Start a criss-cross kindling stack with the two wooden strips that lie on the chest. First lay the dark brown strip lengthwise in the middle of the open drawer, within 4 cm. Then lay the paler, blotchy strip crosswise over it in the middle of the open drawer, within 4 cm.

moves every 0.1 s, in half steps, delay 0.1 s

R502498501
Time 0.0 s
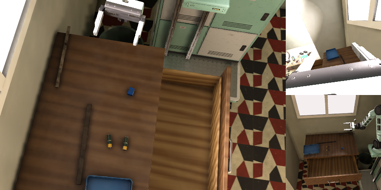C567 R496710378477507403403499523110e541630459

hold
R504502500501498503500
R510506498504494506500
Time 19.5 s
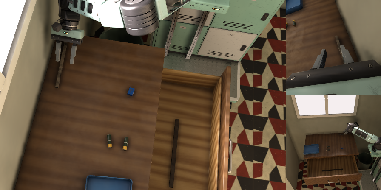C567 R445787395487568428402500518044e514704396

R485518486504500500500
R494506495
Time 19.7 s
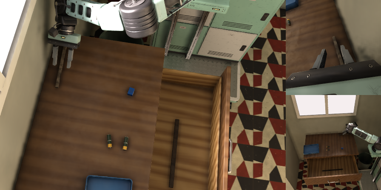C567 R443790394487569429402500518044e514706396

hold
hold
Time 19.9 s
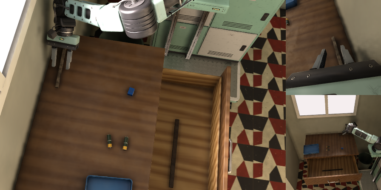C567 R443790393487569429402500518044e514706396

hold
R501504498
R500510496
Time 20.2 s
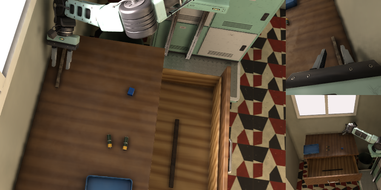C567 R443790393487569429402500518044e514707396

R498522490
R497530487
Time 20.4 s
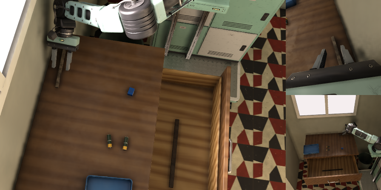C567 R443792392487569429402500518044e513708396

R497532487
R498528490
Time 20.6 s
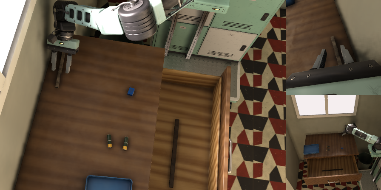C567 R442796391487569429402500518044e513711396

R499516493
R501510498
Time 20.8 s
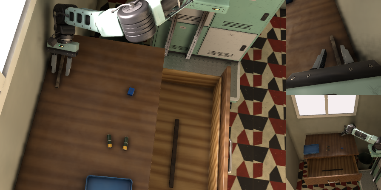C567 R442799390487569429402500518044e513712396

hold
hold
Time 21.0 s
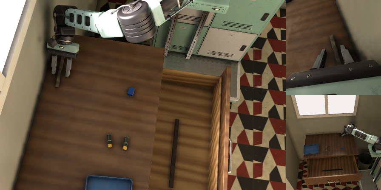C567 R442799390487569429402500518044e513713396

hold
R502496501500500500460
R502496501500500500460
R502498501500500500460
R502498501
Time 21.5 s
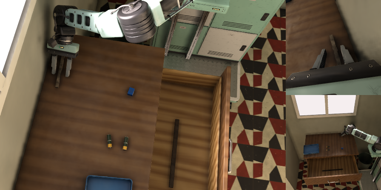C567 R442799390487569429402500518044e513713396

R502498501500500500467
hold
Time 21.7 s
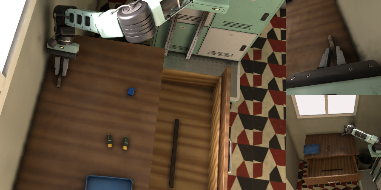C567 R442799390487569429402500518011e513713396

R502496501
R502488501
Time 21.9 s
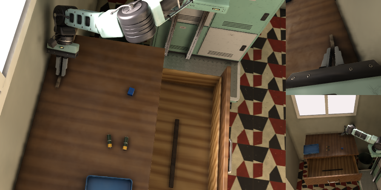C567 R442799390487569429402500518011e513713396

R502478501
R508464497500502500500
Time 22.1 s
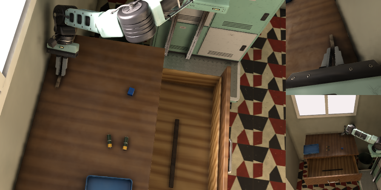C567 R442797390487569429402500518011e513711396

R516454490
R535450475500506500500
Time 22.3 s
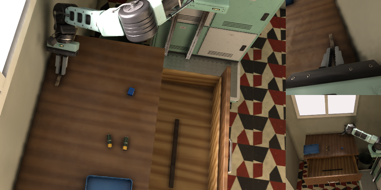C567 R443793389486569429402500519012e515708395

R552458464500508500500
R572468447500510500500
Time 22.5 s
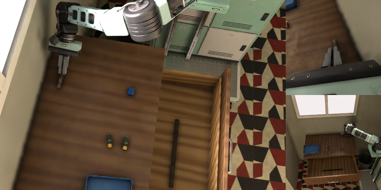C567 R448789385484569430402500522000e520703391

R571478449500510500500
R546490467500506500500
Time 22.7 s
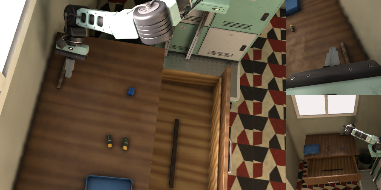C567 R455787379482569430403500526000e528699386

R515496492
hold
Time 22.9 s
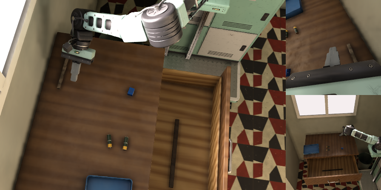C567 R457787378481570431404500527000e530698385

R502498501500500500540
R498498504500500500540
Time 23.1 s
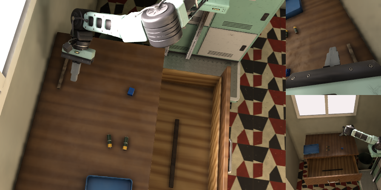C567 R457787378481570431404500527000e530698384

R493500510500498500540
R479504523499494502540
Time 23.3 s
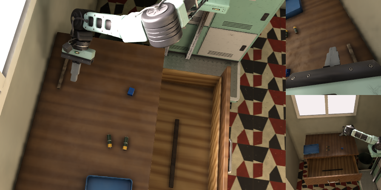C567 R456787379481570431404500526000e529698385

R466508532499490502540
R457512541500490500529
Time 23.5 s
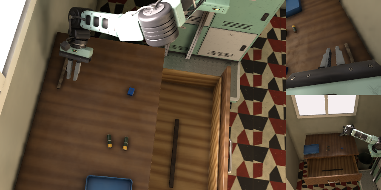C567 R453788382483569430403500523040e525701387

R454516542500490500500
R462522535500490500500
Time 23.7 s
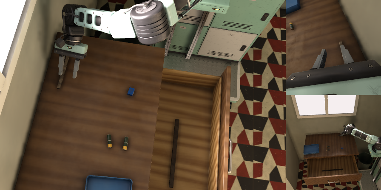C567 R448790386486570430402500520044e519704391

R472532524
R485534512500496500500
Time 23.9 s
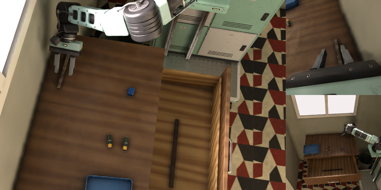C567 R445793388488570429401500517044e515707394

R495534502
R501526498
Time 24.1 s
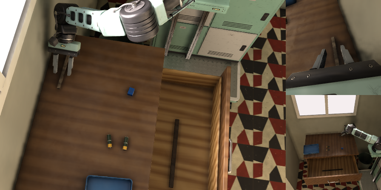C567 R444797389489570429401500516044e514710395

R504516497
hold
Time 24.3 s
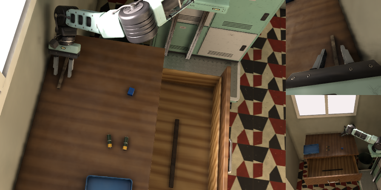C567 R444799388489570429401500516044e514712395

hold
hold
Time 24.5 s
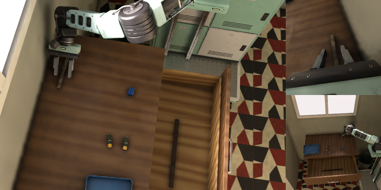C567 R444799388488570429401500516044e514712395

R502498501500500500460
R500498500500500500460
R502498501500500500460
R501496503
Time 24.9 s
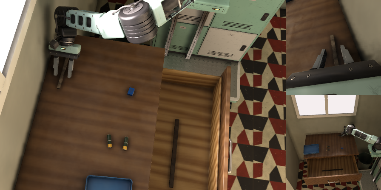C567 R444799388489570429401500516021e514712395

R501496503499500502479
hold
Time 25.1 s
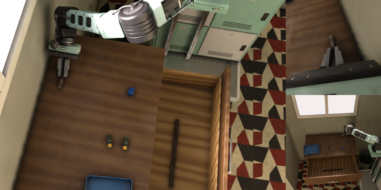C567 R444799388488569429401500516011e514712395

R502496501500500500500
R504492500
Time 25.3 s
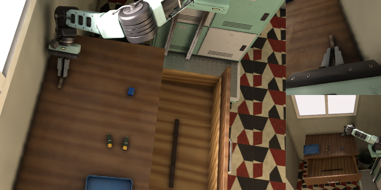C567 R444799389488569429401500516011e514712395

R504486500
R506474501
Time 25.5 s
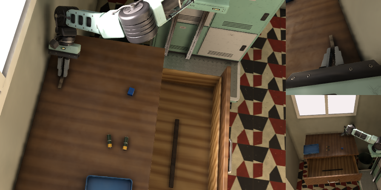C567 R444798388488570429401500516011e514711395

R506464501
R506458501
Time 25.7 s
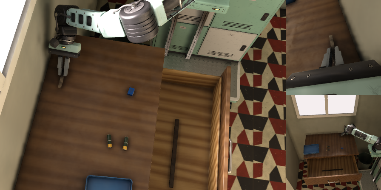C567 R445795388488569429401500516011e515709395

R506464501
R504472500
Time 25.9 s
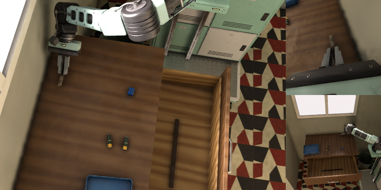C567 R445791388488569429401500516011e516706394

R504480500
hold
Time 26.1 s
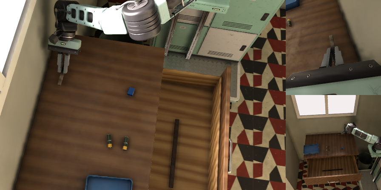C567 R445789388488570429401500516011e516705394

hold
hold
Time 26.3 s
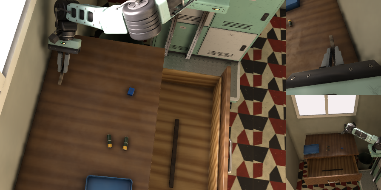C567 R445789388488570429401500516011e516705394

R509496496500502500500
R521494486500504500500
R540490471500506500500
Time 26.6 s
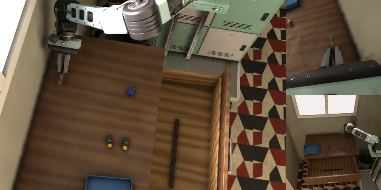C567 R446789388488570429401500517011e518704392

R557486459500510500500
R575484446500512500500
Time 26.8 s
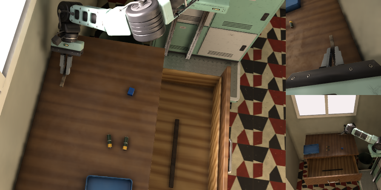C567 R451788384486569429402500519011e523701389

R584484437500514500500
R591484432500514500500
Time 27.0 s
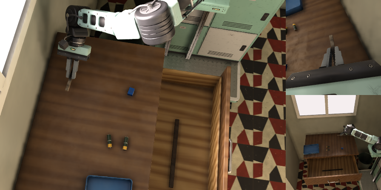C567 R458787378483569430403500524011e532697383

R590484434500516500500
R590484434500516500500
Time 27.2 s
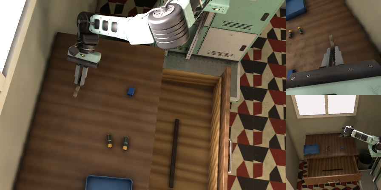C567 R467785371479569431404500529011e543693379

R590490434500516500500
R592494434500516500500
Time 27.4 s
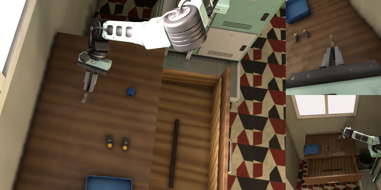C567 R476784365475569432406500535011e553689376

R593498437502516501500
R593500435500518500500
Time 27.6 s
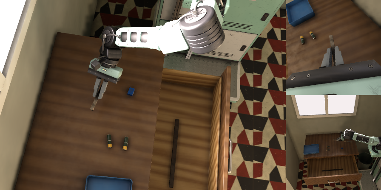C567 R485784358471569434408500540011e565686374

R593502437500518500500
R592500439500518500500
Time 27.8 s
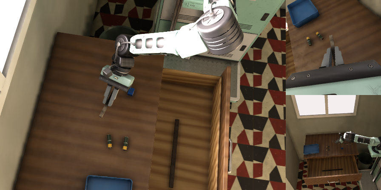C567 R494784351467569436411500546011e576684373

R593500437500518500500
R593500437500518500500
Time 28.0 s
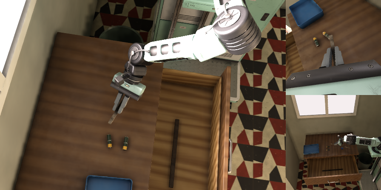C567 R503785345463570438414500551011e587683374

R593502435500518500500
R593502437500518500500
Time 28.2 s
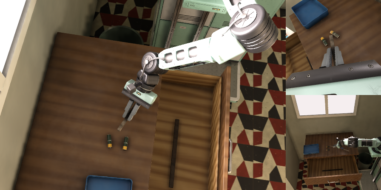C567 R512785339460570441417500556011e597682375

R593502437499518502500
R592502439499516502500
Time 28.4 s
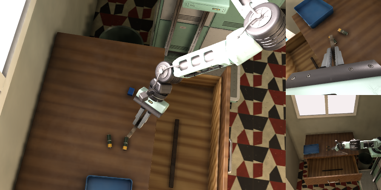C567 R521785332456570443421500562011e607683378

R595500436500516500500
R593502437500518500500
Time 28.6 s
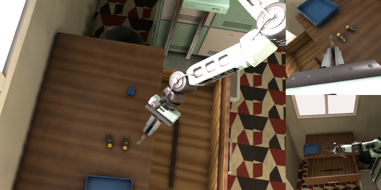C567 R531786326452569446425500566011e615684380

R589504440500518500500
R577520450500514500500
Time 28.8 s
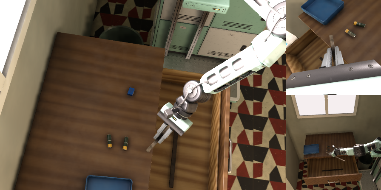C567 R540786319449569449429500571011e622686382

R563534460500512500500
R542562474
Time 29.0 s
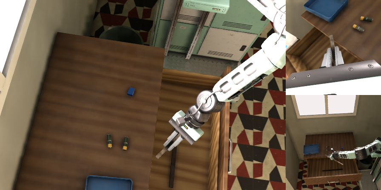C567 R547789314447570452433500574011e626691383

R523578485500504500500
R507586495
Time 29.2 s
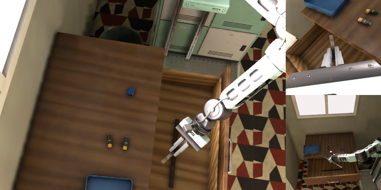C567 R551796311445569453434500576011e629699382

R503576499
R501558503
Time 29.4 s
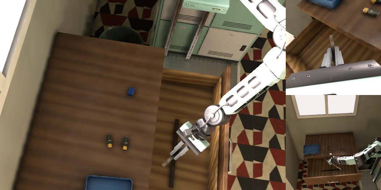C567 R552804311445570453435500576011e629707381

R500536504
R501514503
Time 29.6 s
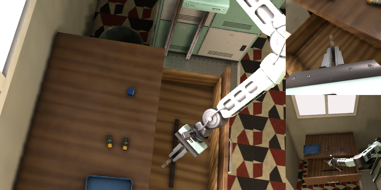C567 R552810311445569453435500576011e630711381

hold
hold
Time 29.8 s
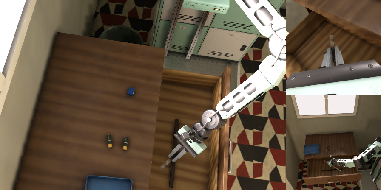C567 R552811311445569453435500576011e630712381

hold
hold
R499496502
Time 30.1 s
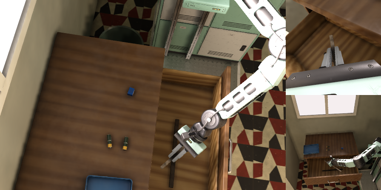C567 R552811311445570453435500576011e629711381

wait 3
R495504504500506500500
R491514509500512500500
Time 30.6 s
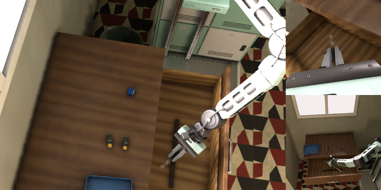C567 R552811311445570453435500576011e629712380

R482528518500522500500
R477538524500530500500
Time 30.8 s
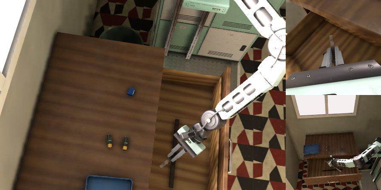C567 R550813312443570456439500579011e629715380

R472546528500536500500
R472550528500538500500
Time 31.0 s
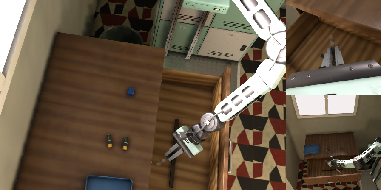C567 R548818315438570463449500586011e628720380

R474552529500540500500
R476552530500540500500e483566498
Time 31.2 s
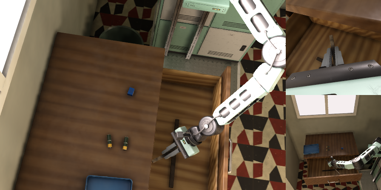C567 R545823317434570472461500592011e627726379

R482550531500540500500
R488550532500538500500
